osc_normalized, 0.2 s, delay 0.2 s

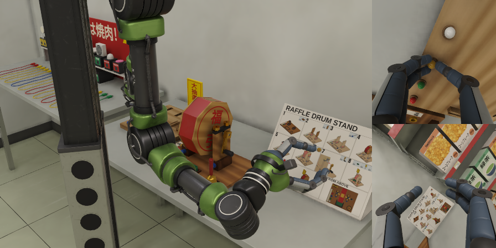R 433 -421 421, 97 25 -4, 15 -69 -71, 42, tips 0 -30 145, 12 29 147, -12 29 147. L 77 634 42, 0 0 -100, 57 82 0, 6, tips 0 10 145, 12 -12 147, -12 -12 147. Base. Camera 43 -1184 905, 12 90 -43, 99 -15 -3

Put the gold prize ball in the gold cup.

[0.000, 0.000, 0.000, 0.000, 0.000, 0.000, 0.33, 0.000, 0.000, 0.000, 0.000, 0.000, 0.000, 0.000, 0.000, 0.000, 0.017, -0.016, 0.071, -0.002, 0.001, -0.027, 1.00, 0.000, 0.000, 0.000, 0.000, 0.000, 0.000, 0.000, 0.000, 0.000, 0.000, 0.000, 0.000]
